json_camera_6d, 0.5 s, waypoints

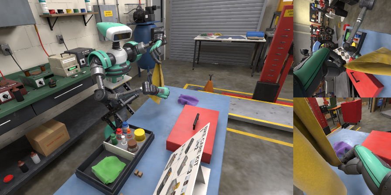R 121 -30 1110, 9 22 97, 100 -1 -9, 0, tips 14 43 125, 24 50 126, 5 49 125, -9 41 57, -21 40 52. L 84 -233 1013, 42 91 3, 72 -35 60, 0, tips 15 -44 125, 25 -50 125, 7 -51 127, -10 -43 56, -22 -41 51. Base. Camera 663, -5 -87 -49
{"right": {"position": [0.121, -0.030, 1.110], "rotation": [0.011, -0.976, 0.216, 0.996, -0.010, -0.093], "gripper": 0.000, "thumb": [0.014, 0.043, 0.125], "index": [0.024, 0.050, 0.126], "middle": [0.005, 0.049, 0.125], "ring": [-0.009, 0.041, 0.057], "little": [-0.021, 0.040, 0.052]}, "left": {"position": [0.084, -0.233, 1.013], "rotation": [-0.556, 0.234, 0.798, 0.718, -0.348, 0.603], "gripper": 0.000, "thumb": [0.015, -0.044, 0.125], "index": [0.025, -0.050, 0.125], "middle": [0.007, -0.051, 0.127], "ring": [-0.010, -0.043, 0.056], "little": [-0.022, -0.041, 0.051]}, "base": [0.000, 0.000, 0.000]}

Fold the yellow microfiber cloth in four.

{"right": {"position": [0.122, -0.031, 1.110], "rotation": [0.011, -0.976, 0.216, 0.996, -0.010, -0.093], "gripper": 0.000, "thumb": [0.019, 0.073, 0.110], "index": [0.020, 0.035, 0.119], "middle": [0.005, 0.036, 0.117], "ring": [-0.010, 0.042, 0.056], "little": [-0.021, 0.042, 0.051]}, "left": {"position": [0.084, -0.234, 1.013], "rotation": [-0.558, 0.236, 0.795, 0.713, -0.353, 0.606], "gripper": 0.000, "thumb": [0.019, -0.073, 0.111], "index": [0.020, -0.038, 0.120], "middle": [0.004, -0.033, 0.117], "ring": [-0.010, -0.044, 0.055], "little": [-0.021, -0.041, 0.051]}, "base": [0.000, 0.001, 0.000]}
